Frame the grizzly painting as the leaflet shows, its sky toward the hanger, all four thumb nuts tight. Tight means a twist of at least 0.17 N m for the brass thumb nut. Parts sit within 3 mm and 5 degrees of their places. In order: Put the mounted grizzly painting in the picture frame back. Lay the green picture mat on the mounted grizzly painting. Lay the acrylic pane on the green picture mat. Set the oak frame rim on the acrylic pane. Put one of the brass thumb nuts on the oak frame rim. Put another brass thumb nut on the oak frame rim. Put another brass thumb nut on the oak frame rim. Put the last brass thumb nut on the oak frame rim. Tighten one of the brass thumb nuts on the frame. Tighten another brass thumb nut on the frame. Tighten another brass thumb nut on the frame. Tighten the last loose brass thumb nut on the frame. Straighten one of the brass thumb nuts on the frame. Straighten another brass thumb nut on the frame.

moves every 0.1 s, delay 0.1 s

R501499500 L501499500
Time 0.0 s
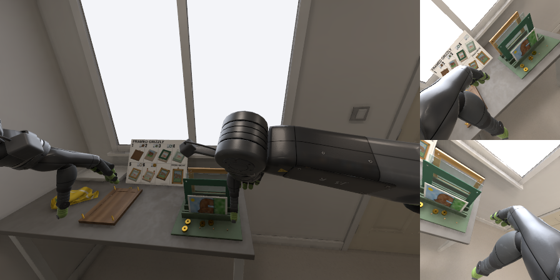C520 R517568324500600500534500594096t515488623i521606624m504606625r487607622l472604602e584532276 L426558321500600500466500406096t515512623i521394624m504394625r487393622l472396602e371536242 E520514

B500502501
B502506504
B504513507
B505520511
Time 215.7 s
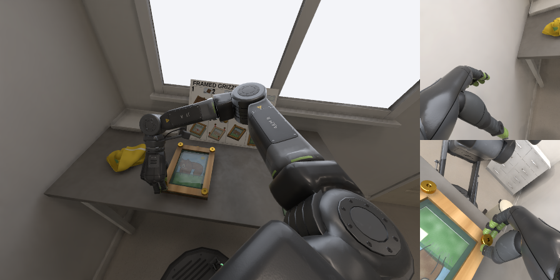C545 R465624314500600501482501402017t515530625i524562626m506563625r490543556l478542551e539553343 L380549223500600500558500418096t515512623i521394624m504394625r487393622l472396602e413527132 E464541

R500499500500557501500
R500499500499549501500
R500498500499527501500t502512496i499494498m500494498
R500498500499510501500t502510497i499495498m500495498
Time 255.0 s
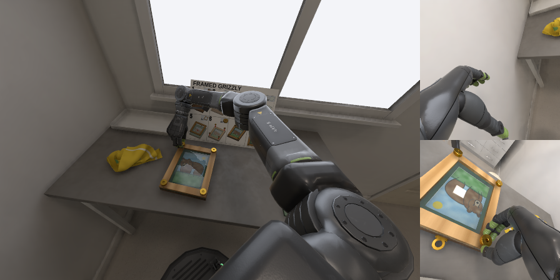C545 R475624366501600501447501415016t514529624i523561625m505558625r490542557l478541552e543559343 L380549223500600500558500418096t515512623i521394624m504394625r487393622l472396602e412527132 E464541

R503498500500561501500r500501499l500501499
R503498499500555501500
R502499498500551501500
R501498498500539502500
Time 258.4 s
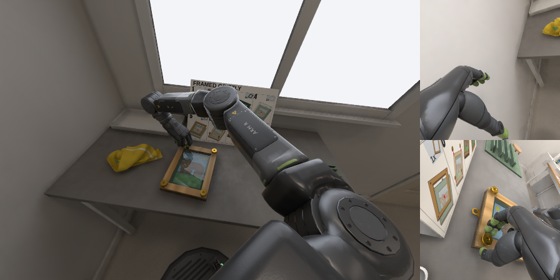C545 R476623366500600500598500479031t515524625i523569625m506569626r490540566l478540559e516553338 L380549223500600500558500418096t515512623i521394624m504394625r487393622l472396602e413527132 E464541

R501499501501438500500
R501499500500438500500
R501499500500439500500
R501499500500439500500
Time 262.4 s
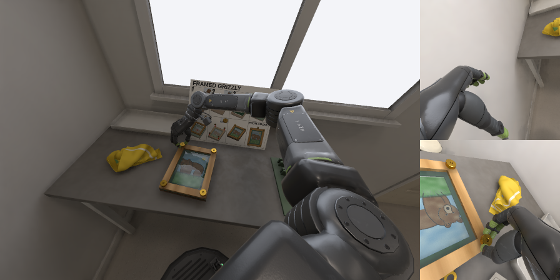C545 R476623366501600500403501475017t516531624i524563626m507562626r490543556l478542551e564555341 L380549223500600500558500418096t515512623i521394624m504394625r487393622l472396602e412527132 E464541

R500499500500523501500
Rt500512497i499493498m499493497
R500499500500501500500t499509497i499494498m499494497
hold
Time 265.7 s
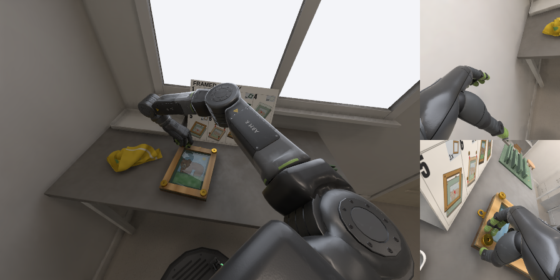C545 R476624366500600500600500498031t515524624i524570625m506570625r490540566l478539559e518550339 L380549223500600500558500418096t515512623i521394624m504394625r487393622l472396602e413527132 E464541

R501499500500438500500
R501499499500438500500
R501499499500438500500
R501499500500438500500
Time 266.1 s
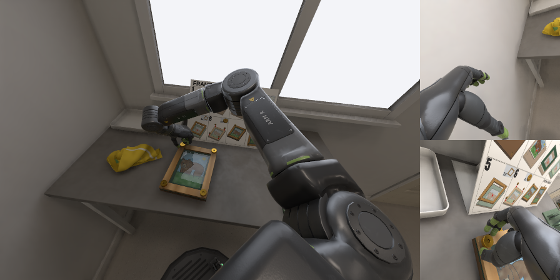C545 R476624366500600500566500575031t515524624i524570625m506570625r490540566l478539559e532541341 L380549223500600500558500418096t515512623i521394624m504394625r487393622l472396602e413527132 E464541

R501500500499438500500e554496505
R501499499500443500500
R501499500500457501500
R500499500500473501500t500504500i500496500m500497500
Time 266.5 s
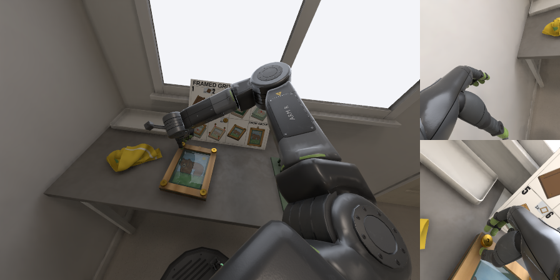C545 R476623366501600500489500599031t515524624i524570625m506570625r490540566l478539559e551540342 L380548223500600500558500418096t515512623i521394624m504394625r487393622l472396602e412527132 E464541

R500500501500488501500t500505500i500495500m500496500
Ri500495500m500496500
R501499501t500504500i499494500m500496500
Rt500499500i500495500m500496500
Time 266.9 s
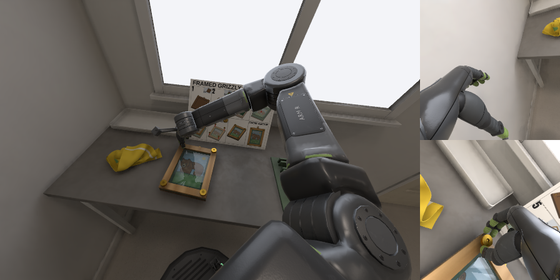C545 R476623366500600500473500596023t515528624i524565625m506566625r490540566l478539559e554540342 L380548223500600500558500418096t515512623i521394624m504394625r487393622l472396602e412527132 E464541

Rt500499500i500494500m500496500
Ri500499500m500496500
Rm500495500
R501500500499506500500t501504499i499496499m500499499
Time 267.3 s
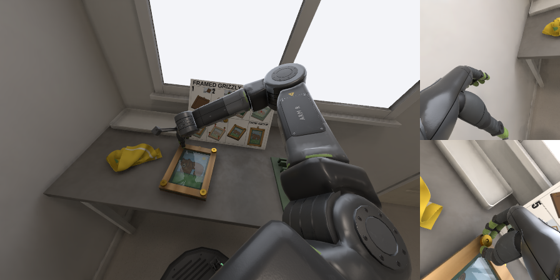C545 R476623366500600500473500596020t515526625i524561626m506562625r490540566l478539559e554540342 L380548223500600500558500418096t515512623i521394624m504394625r487393622l472396602e412527132 E464541

R501500500499527500500t501509498i499493498m500498498r500501498l501501499
R500500500500547500500t501512497i499492498m500497498r500500497l501501497
R500500500500557499500r500500497
R500500500500559499500t502512497m500496498r500500497l501500497
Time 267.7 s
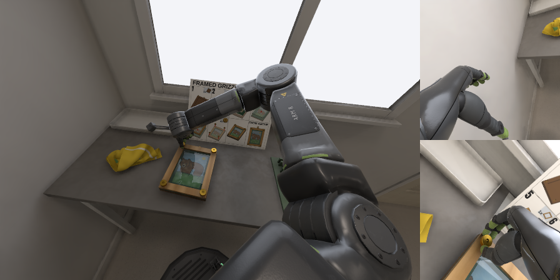C545 R476623366500600500516500599017t514529624i524560626m506561625r490540564l479540557e541542342 L380548223500600500558500418096t515512623i521394624m504394625r487393622l472396602e412527132 E464541

R500499500500559500500t503513497i498493497m500495498r500500497e454511495
R500499500500560500500t504514497i498492497m500494498r500500497l500500498
R500499500500560500500r500500497l500500498
R500500500500559499500l500500498
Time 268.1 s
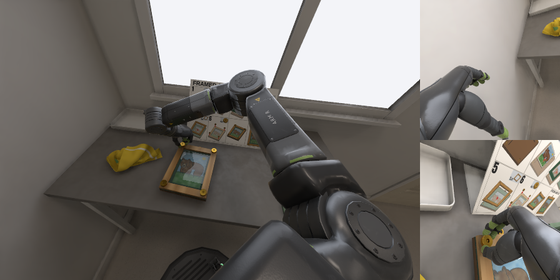C545 R476624366500600500584500555016t513529624i524560625m506561625r490540560l479540554e525548341 L380549223500600500558500419096t515512623i521394624m504394625r487393622l472396602e412527132 E464540

R500500501500558500500r500501497l500501498e469514491
R500499501500559500500
R500499501500559500500
R500500501500559500500t505512496i498491497r499501499l500501499
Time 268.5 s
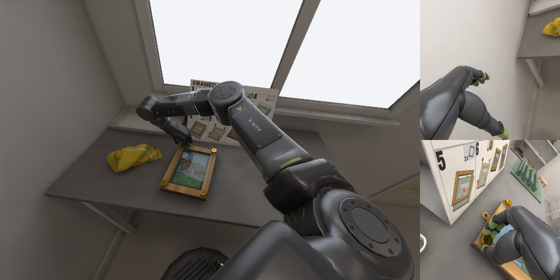C545 R476624366501600500597499476016t513530624i524560626m506562625r490541557l479541552e515555337 L380549223500600500558500419096t515512623i521394624m504394625r487393622l472396602e413527132 E464540

R501500501501558501500
R501499501501559501500
R501499502500559501500r500501499
R501500502500559501500
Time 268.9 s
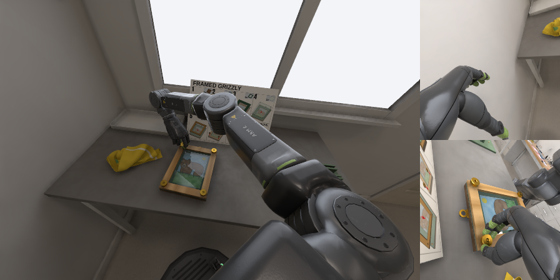C545 R476624366501600500548500412016t515530624i525560626m506561625r490542557l478541551e517561338 L380549223500600500558500418096t515512623i521394624m504394625r487393622l472396602e413527132 E464541

R501500502500559501500e551497515
R502499502501559501500
R502499502501559501500e569498511
R502499502500560501500
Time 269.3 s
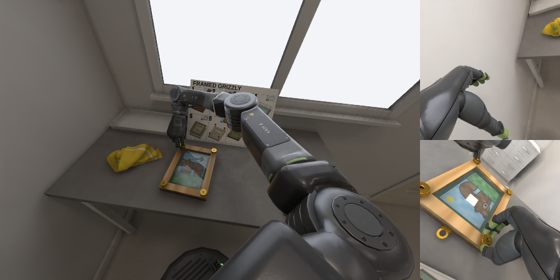C545 R476624366501600500470501405016t515530624i525560626m506561625r490542556l478541551e539560343 L380549223500600500558500418096t515512623i521394624m504394625r487393622l472396602e412527132 E464541

R502499502500560501500
R502499501501558501500
R502499501501554501500
R502499501501550501500e538479493
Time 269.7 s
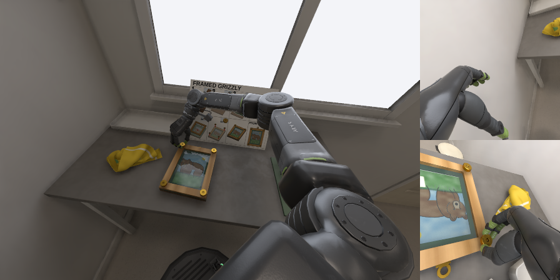C545 R475624366501600500410501457016t515530624i525560626m506561625r490542556l478541551e562557342 L380549223500600500558500418096t515512623i521394624m504394625r487393622l472396602e412527132 E464541

R501499501501535501500
R501499500501517501500
hold
hold
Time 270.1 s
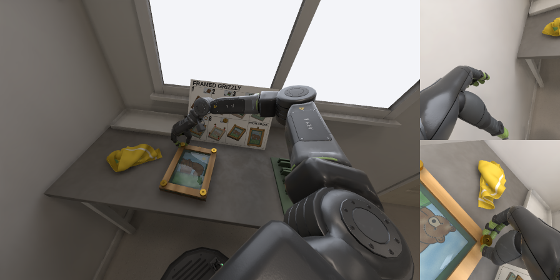C545 R476624366501600500400501496016t515530624i525560626m506561625r490542556l478541551e567552341 L380549223500600500558500418096t515512623i521394624m504394625r487393622l472396602e412527132 E464541

hold
Rt501508498i498494498m500496498
Rt500502500i500498500m500499500
Rt500499500i500501500m500501500
Rt500499500i500501500m500501500
Rt500498500i500502500m500502500
Rt500498500i500502500m500502500
Rt500495500i500508499m500507500r500499502l500499502
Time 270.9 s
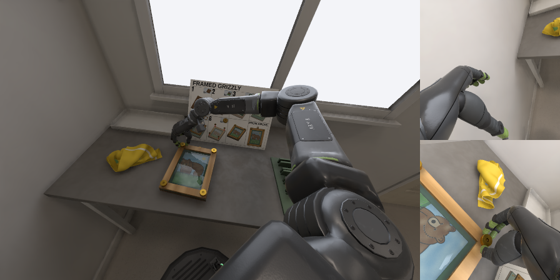C545 R476624366501600500400501496021t515527624i525563626m506563625r490542556l478541551e567552341 L380549223500600500558500418096t515512623i521394624m504394625r487393622l472396602e412527132 E464541

Rt500497500i499508499m500508500r500497503l500499504
Ri499505499m500505500r500499506l500499503
Ri499501500m500501500r500499504l501499505
R500499500500494501500r500500503
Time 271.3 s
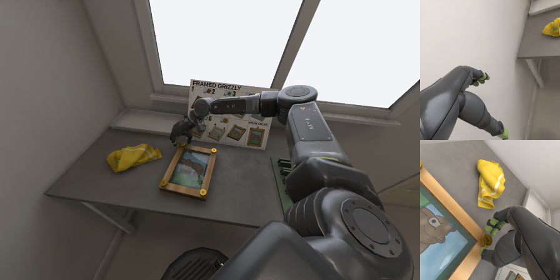C545 R476624366501600500400501496032t515524624i524570625m506571625r490540561l478540555e567552341 L380549223500600500558500418096t515512623i521394624m504394625r487393622l472396602e412527132 E464541

R500499501500478500500r500500502l501499504
R501500501500462500500r500500502l500500502
R500500500499450500500r500500502
R500500500499443500500r500500502l500500501
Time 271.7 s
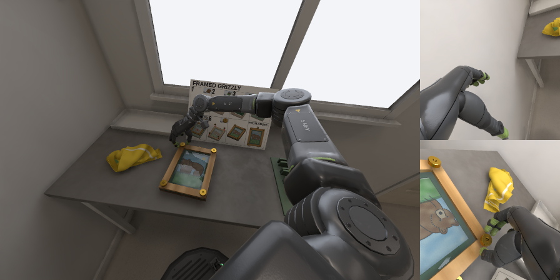C545 R476624366500600500408500461031t515524624i524570625m506570625r490540564l479539559e559557342 L380549223500600500558500418096t515512623i521394624m504394625r487393622l472396602e412527132 E464541

R499500500500438500500r500500502
R499499500500438500500
R500499500500437499500
R500499500500438499500
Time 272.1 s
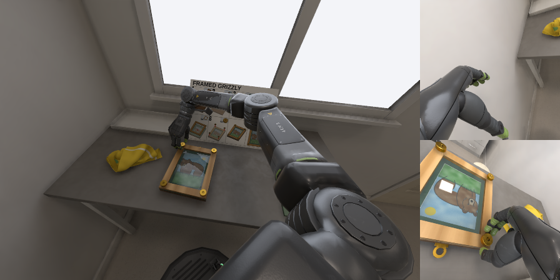C545 R476624366499600500468500405031t515524624i524570625m506570625r490540566l479539560e533561342 L380549223500600500558500418096t515512623i521394624m504394625r487393622l472396602e412527132 E464541

R501499499501437499500
R501499500501437499500
R501498501501437499500
R501498501501438499500e486483495
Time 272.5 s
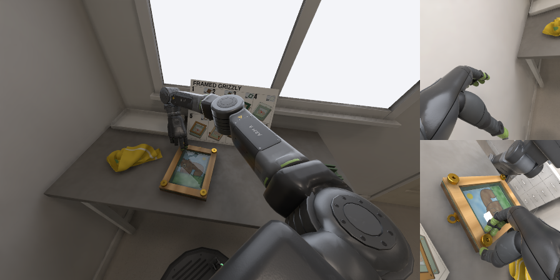C545 R476624366499600499552500415031t515524624i524570625m506570625r490540566l479539560e515560337 L380549223500600500558500418096t515512623i521394624m504394625r487393622l472396602e413527132 E464541

R502499501501437499500
R502499501501438499500
R502499501501438500500
R501499501500438500500
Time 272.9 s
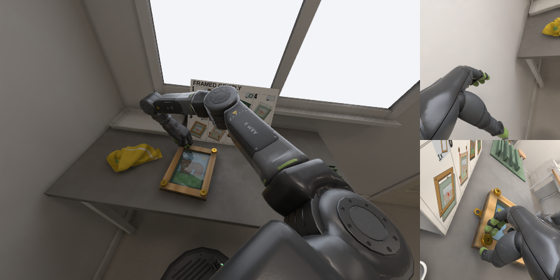C545 R476624366500600500599500485031t515524624i524570625m506570625r490540566l479539560e518551338 L380549223500600500558500418096t515512623i521394624m504394625r487393622l472396602e413527132 E464541

R501499501500438500500e525473506
R501499500500438500500
R501498499500438500500
R501500499500439500500
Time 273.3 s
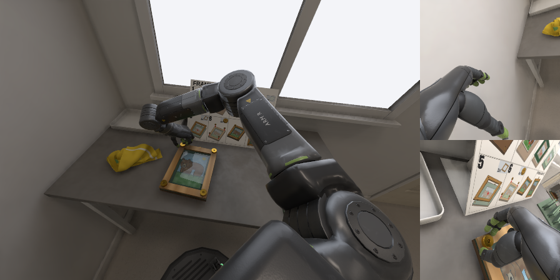C545 R476624366500600500575500566031t515524624i524570625m506570625r490540566l479539560e529542341 L380549223500600500558500418096t515512623i521394624m504394625r487393622l472396602e412527132 E464540

R501499500500438500500
R501500500499439500500e557502505
R501499500500448501500
R502500500500463501500
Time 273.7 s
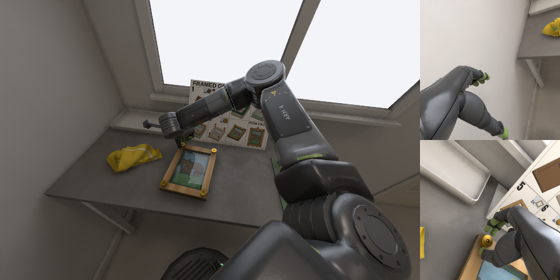C545 R476624366501600500499500600031t515524624i524570625m506570625r490540566l479539560e549541342 L380549223500600500558500418096t515512623i521394624m504394625r487393622l472396602e412527132 E464540

R501498500500479501500t500504500i500495500m500495500
hold
Rt500504500i500495500m500495500
R500500501t500503500i500495500m500495500
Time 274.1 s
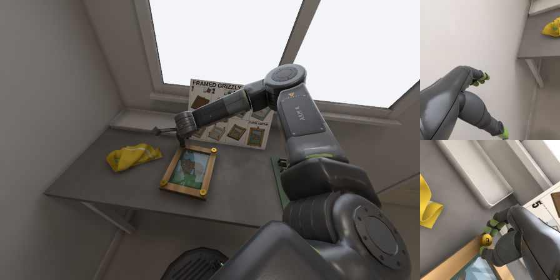C545 R476623366500600500472500596024t515527624i524566625m506566625r490540566l479539560e554540342 L380548223500600500558500418096t515512623i521394624m504394625r487393622l472396602e412527132 E464541

R500500501500500500500t500503500i500495500m500495500
R500500501500500500500t500499500i500495500m500495500
R501500501500514500500t500501500i500499500m500499500
R501500500500537500500t501507498i499498499m500497498r500500499l500500499
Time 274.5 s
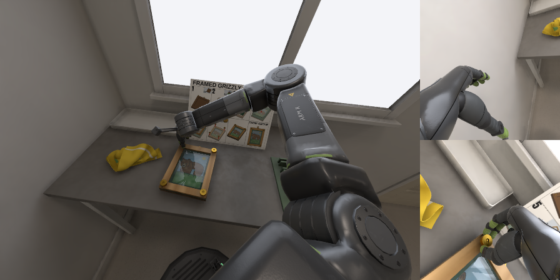C545 R476623366500600500474500596020t515527624i524561626m506562626r490540566l479539560e553541342 L380548223500600500558500418096t515512623i521394624m504394625r487393622l472396602e412527132 E464541

R500500500500553500500t501514497i499496498m500495497r500500497l501500497e454504501
R500500500500558500500t502515496i499493498m499494497
R500499500500559500500r500500497l501501497
R500499500500560499500m500493497r500500497l501500497
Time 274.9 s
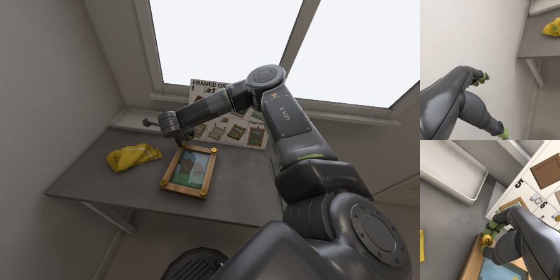C545 R476623366499600500543500590017t514530624i524561625m506562625r490540563l479539557e535544342 L380548223500600500558500418096t515512623i521394624m504394625r487393622l472396602e413527132 E464541

R500499501500559499500i498493498r500500497l500500498
R500499501500559500500m500493498r500500497l500500498
R501500501500559500500e467514491
R501499501500560500500r500501497l500501498e470510490
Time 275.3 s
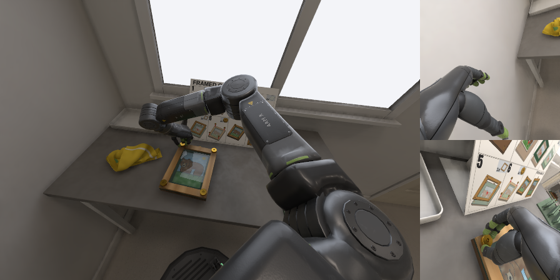C545 R476623366500600500596500529016t514530624i524561626m506561625r490540560l479540554e521550339 L380548223500600500558500418096t515512623i521394624m504394625r487393622l472396602e413527132 E464541

R500499501500559500500
R500500501500559501500
R500499501500559501500t504513497i499492497m500493497r499501499l500501498
R501499501500560500500
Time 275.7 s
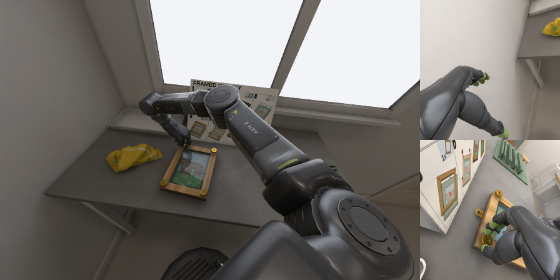C545 R476624366500600500587500450016t514530624i524561626m506561625r490541557l479541553e514557337 L380549223500600500558500418096t515512623i521394624m504394625r487393622l472396602e413527132 E464541

R501500501500560500500
R501500501500559501500r500501499
R501499501501559501500
R501499501500559501500
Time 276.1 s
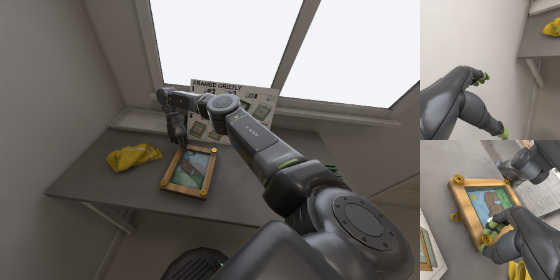C545 R476624366500600500522500402016t515530624i524562625m506561625r490542556l478541551e523561340 L380549223500600500558500418096t515512623i521394624m504394625r487393622l472396602e413527132 E464541

R501499501500559501500
R501499501500560501500
R501499501500560501500
R502499501500560501500
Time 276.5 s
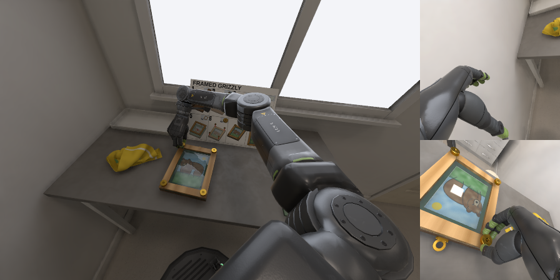C545 R476624366501600500443501418016t516530624i524561625m506561625r490542556l478541551e549560343 L380549223500600500558500418096t515512623i521394624m504394625r487393622l472396602e412527132 E464541

R501499501501556501500
R501499501501552501500
R501499500501545501500e530477494
R501499500500528502500
